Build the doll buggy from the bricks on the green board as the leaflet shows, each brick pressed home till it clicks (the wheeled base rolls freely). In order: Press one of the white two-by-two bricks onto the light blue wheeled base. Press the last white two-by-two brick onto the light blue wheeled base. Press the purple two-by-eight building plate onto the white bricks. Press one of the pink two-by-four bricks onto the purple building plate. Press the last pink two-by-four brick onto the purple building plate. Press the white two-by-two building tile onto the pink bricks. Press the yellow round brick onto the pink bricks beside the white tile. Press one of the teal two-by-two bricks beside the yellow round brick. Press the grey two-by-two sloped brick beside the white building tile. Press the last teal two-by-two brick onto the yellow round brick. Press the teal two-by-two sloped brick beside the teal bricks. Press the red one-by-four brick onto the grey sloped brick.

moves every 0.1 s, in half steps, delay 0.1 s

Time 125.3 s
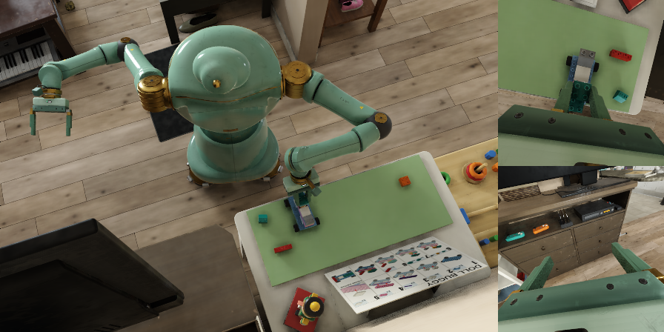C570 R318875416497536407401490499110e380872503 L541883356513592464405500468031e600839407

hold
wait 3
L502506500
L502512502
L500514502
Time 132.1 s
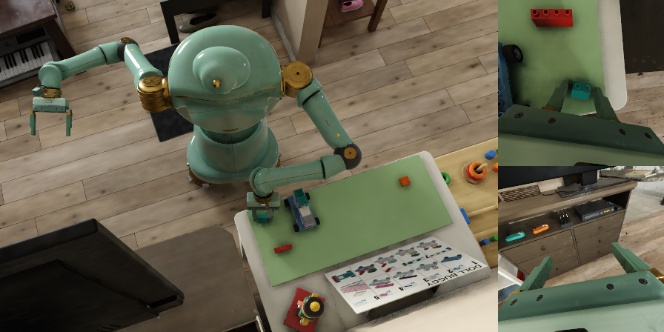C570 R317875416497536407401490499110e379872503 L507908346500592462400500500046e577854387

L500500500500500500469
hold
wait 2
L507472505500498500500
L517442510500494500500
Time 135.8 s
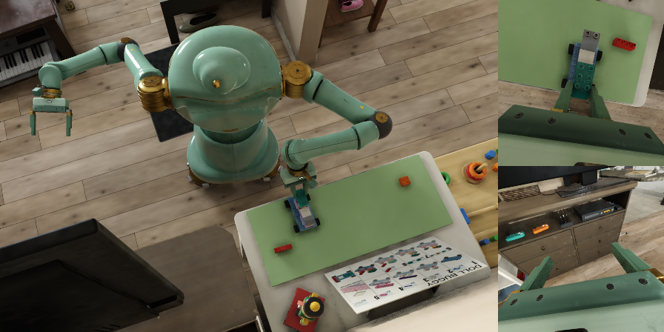C570 R318875416497536407401490499110e379872503 L539884363512592464405500469031e600840408

hold
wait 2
L500510502
L500522502
L500518502502500500500
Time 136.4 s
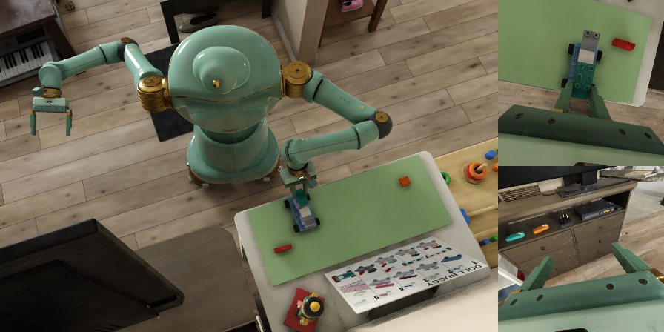C570 R317875416497536407401490499110e379872503 L539884363512592464405500469031e600840408

L500516502
L502508500
L502500500502500500512
L500498502
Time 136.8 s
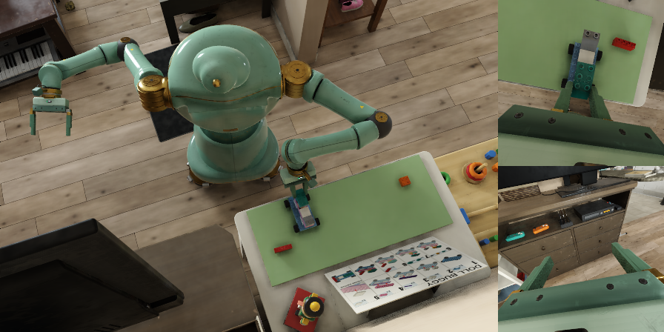C570 R317875416497536407401490499110e379872503 L539884363512592463405500469031e600840408

hold
L500498502
hold
hold
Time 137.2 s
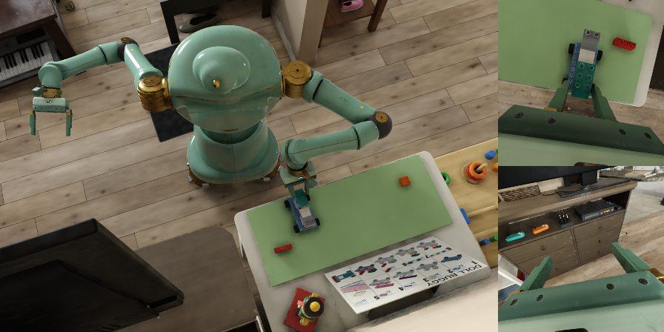C570 R317875416497536407401490499110e379872503 L539884363512592464405501469043e600840408

hold
L500470500
L498444496500504500500
L494444485500516500500
L491458471500528500500
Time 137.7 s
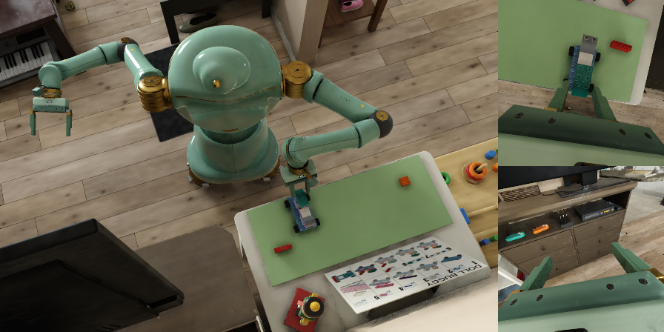C570 R317875416497535407401490499110e379872503 L539878362512592464405501470043e600836408

L488476463498534500500
L486492463498536500489
L486502463498536500500e500506498
L488508463498536502500e498508498
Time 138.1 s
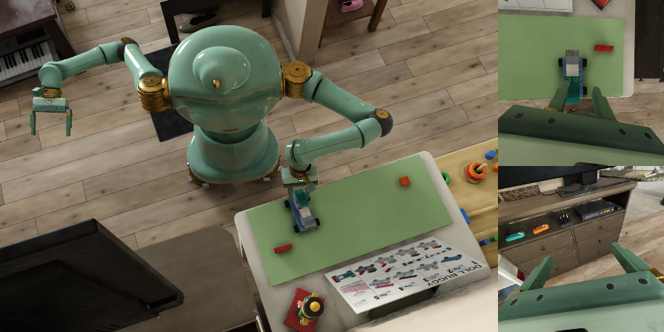C570 R317875416497535407401490499110e380872503 L537873355503592461400501494033e599835407

L488510465500538502500e498510496
L486510465498536500500
L486510465498536500500
L486510465498536500500
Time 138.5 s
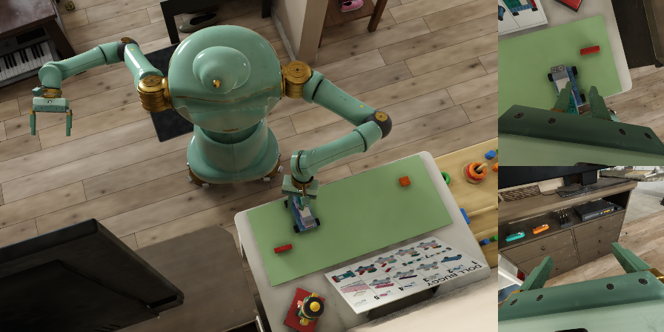C570 R317875416497536407401490499110e379872503 L534875347492592462402500521032e599837406

L486512467498536502500
L488514467498536502500
L488512465498536502500
L486514467500536500500
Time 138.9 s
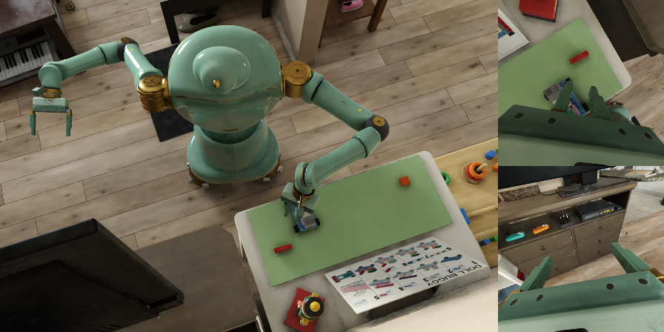C570 R317875416497536407401490499110e379872503 L531877339481592465412500547032e597839404

L486514467500536500500
L486514467498536502500
L488516467498536502500
L488516469498536500500
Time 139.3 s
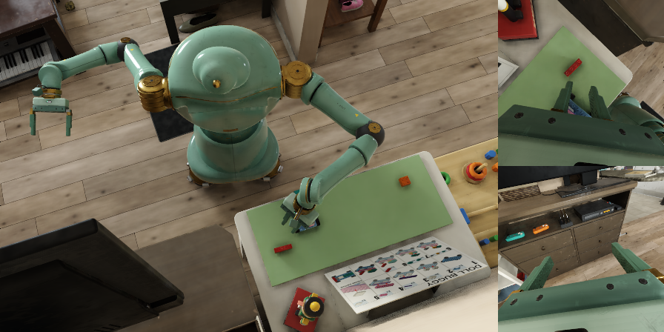C570 R317875416497536407401490499110e379872503 L528881332471591471428500570032e593842399

L488516469498536500500
L488518469500536502500
L488522467500536502500
L488526469498534502500
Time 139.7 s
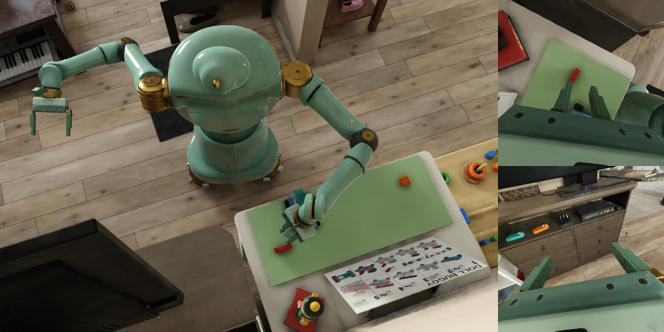C570 R317875416497536407401490499110e379872503 L525885325464591480450499587032e588843394

L491534475498530500500
L494540481498522500500
L497540490500512500500
L498534498
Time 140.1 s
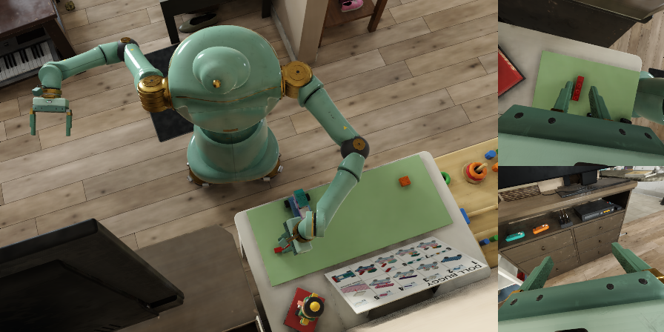C570 R317875416497536407401490499110e380872503 L523892319460591488471500596032e581846389

L500518500
hold
hold
hold
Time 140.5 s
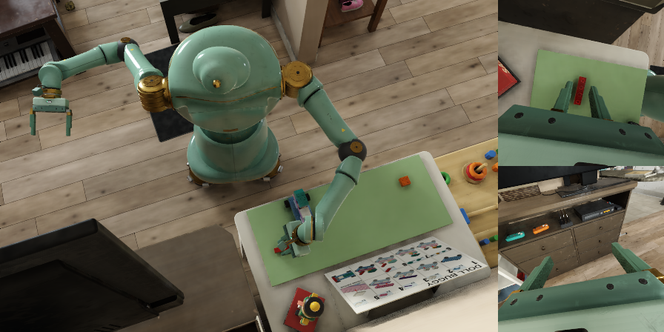C570 R317875416497536407401490499110e380872503 L523897318459591489472499596032e580849388

hold
L502512504498502500500
L503526506
L503538506500502500500
L502544504
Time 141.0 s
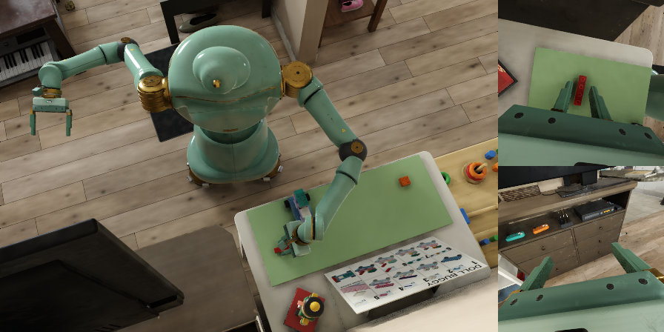C570 R317875416497536407401490499110e379872503 L523901319459591489473500596032e581850389

L502536502
L500522502
L500508502
hold
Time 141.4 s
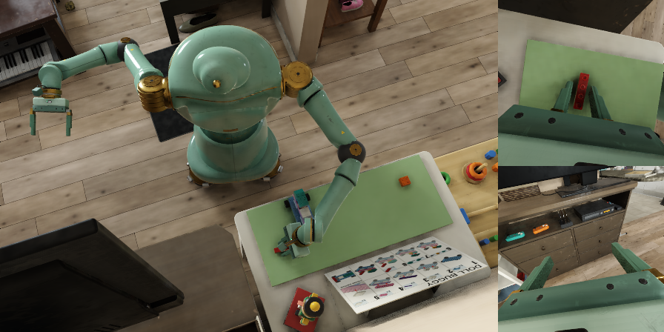C570 R317875416497536407401490499110e379872503 L524908319459591489474500596032e581854389

L500500500
L500500500500500500468
hold
hold
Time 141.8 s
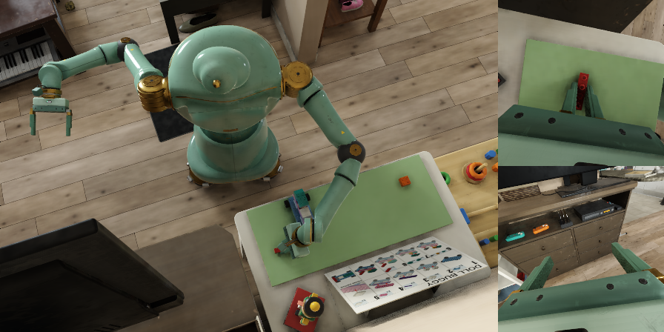C570 R317875416497536407401490499110e379872503 L524908319459591489474500596015e580854389

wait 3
L500474500
L500446502
L503422506
L509410509
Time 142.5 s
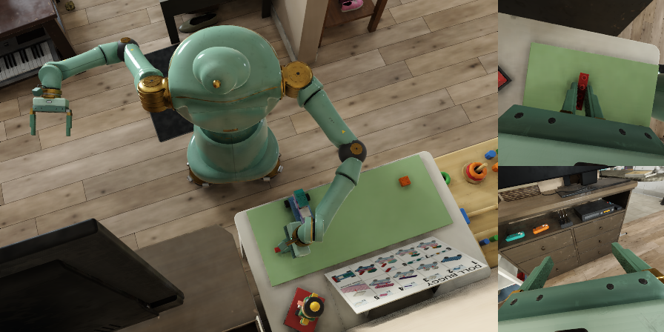C570 R317875416497536407401490499110e379872503 L524902319459591489474500596015e581851389

L525410521500498500500
L540420534
L551434545502496500500
L560446550502496500500
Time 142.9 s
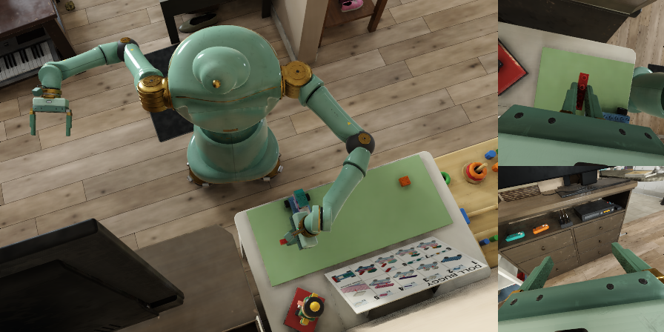C570 R317875416497535407401490499110e379872503 L529884324460591488473501596015e587842393

L565456555502496502500
L565470555502496502500
L549500543
L531528527500498500500
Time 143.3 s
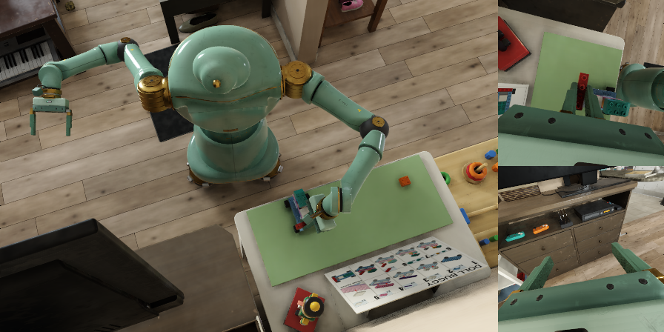C570 R317875416497535407401490499110e379872503 L542874335459590487469500595015e598838405

L515538512
L505530506
L500516502
L500506500
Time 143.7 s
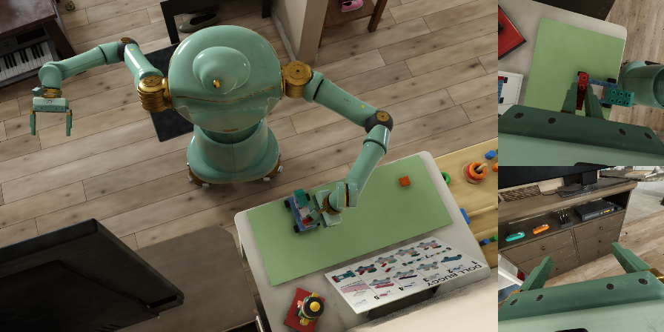C570 R318875416497536407401490499110e379872503 L546881339459590486468500595015e602842410

hold
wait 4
L500500500
L498502498
hold
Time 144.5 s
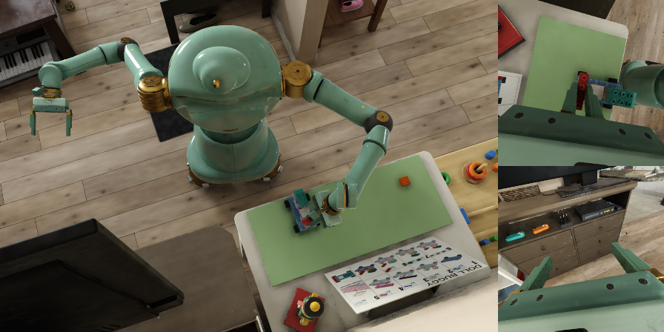C570 R317875416497536407401490499110e379872503 L546881338460590486468500595015e602842410

hold
hold
hold
L500500500
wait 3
L500506502
L500512502500498500500
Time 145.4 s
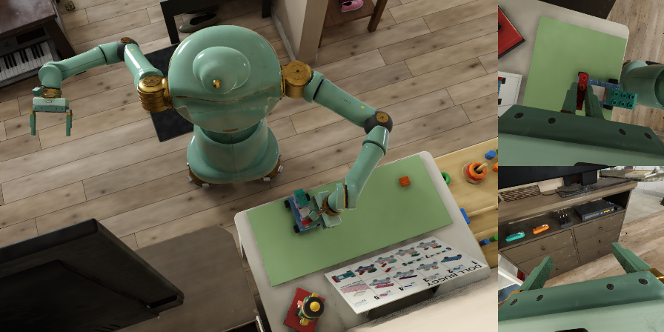C570 R317875416497536407401490499110e379872503 L546882338460590486468500595015e601842410

L500510500
L500508500
L500510500
L500506502500500498500
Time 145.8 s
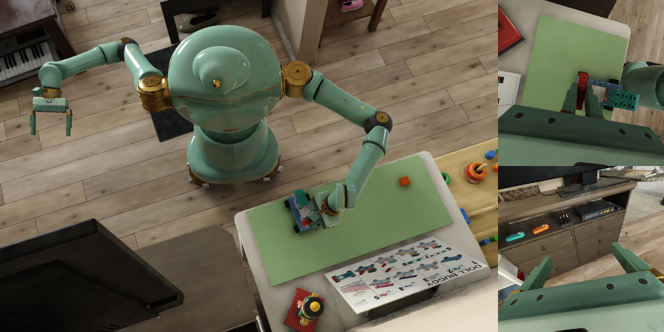C570 R317875416497535407401490499110e379872503 L546884338460590486467500595015e602843410

L500500502498500498500
L500496500
L500496500498500500500
L500494502
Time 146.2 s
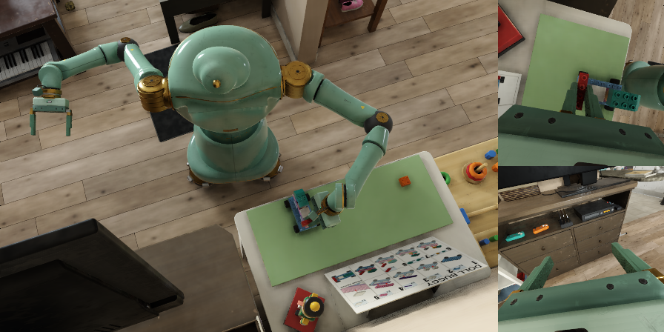C570 R317875416497536407401490499110e379872503 L546884338460591485467501595015e602843410

hold
hold
hold
L500508500502500500500
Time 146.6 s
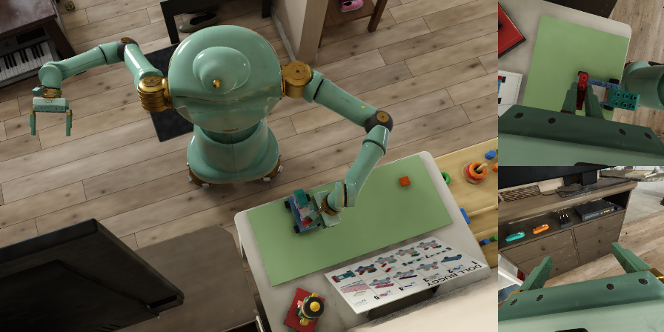C570 R317875416497536407401490499110e379872503 L546883338460590484467502595015e602843410

L498514500
L498512500502500500500
hold
L500506500
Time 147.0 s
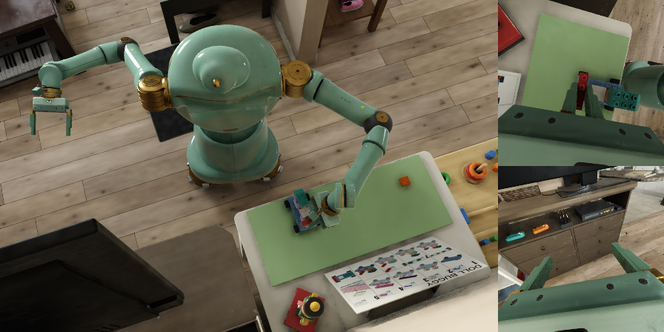C570 R317875416497535407401490499110e379872503 L546884338461591485467501594015e602843410

L500502500
L500500500
L498500500500500500512
hold
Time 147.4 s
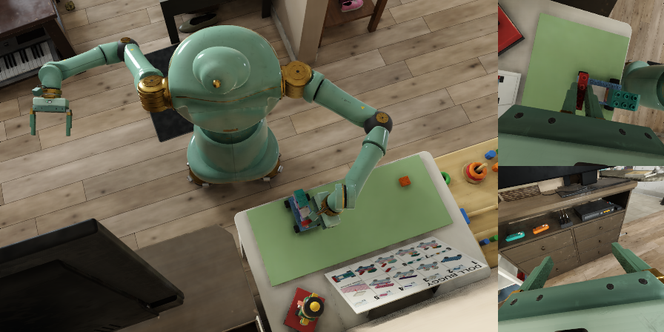C570 R317875416497536407401490499110e379872503 L546884338460591486467501594015e602843410

hold
hold
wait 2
L500470504
L499442510
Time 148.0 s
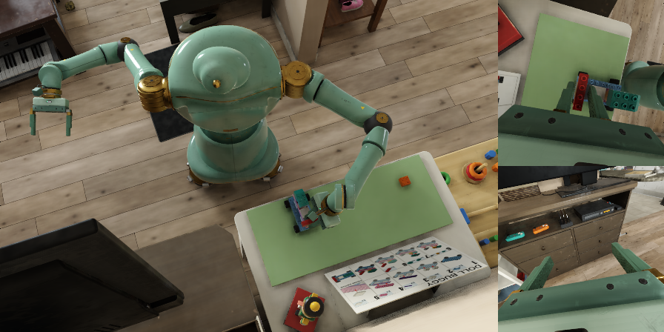C570 R317875416497536407401490499110e379872503 L546884338460591486467500594027e601843410

L496426537
L493426563
L493428579
L491432582500500502540
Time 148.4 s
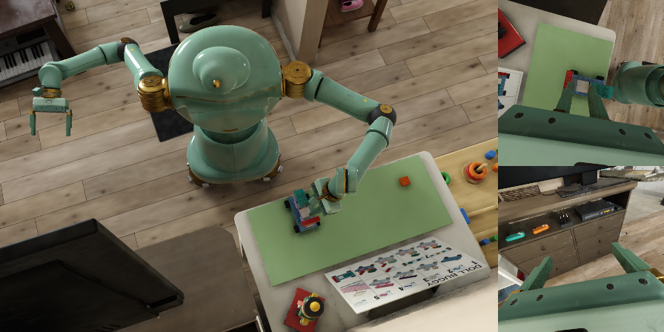C570 R317875416497535407401490499110e379872503 L545868348461591485467501594027e604838414

L492442575502500502540
L493452565502500500536
L495474547
L495494531
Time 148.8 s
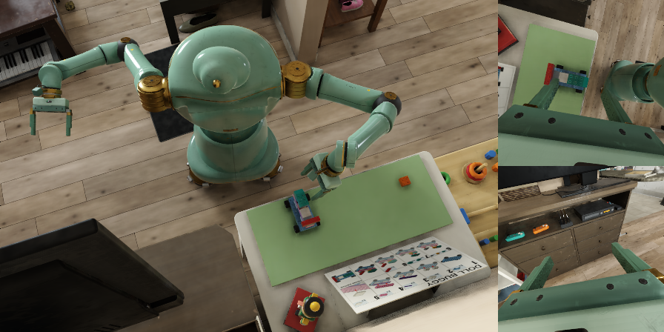C570 R317875416497535407401490499110e379872503 L543856363461591485467502594080e608834422

L498502516
hold
hold
hold
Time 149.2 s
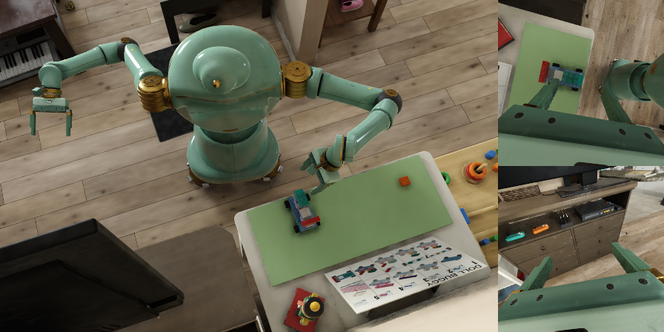C570 R317875416497536407401490499110e379872503 L543857366460591485467501594080e609834424

hold
hold
hold
hold
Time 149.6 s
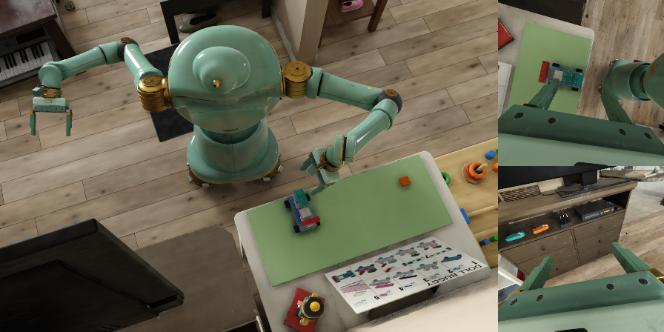C570 R317875416497536407401490499110e379872503 L543857365460591486467501594080e609834424

hold
hold
hold
hold
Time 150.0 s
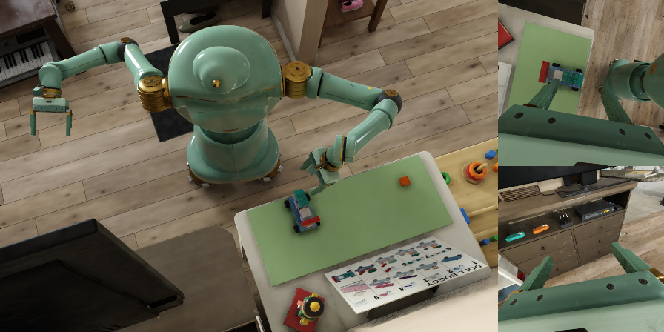C570 R317875416497536407401490499110e379872503 L543857365460591486467501594080e609834424

done
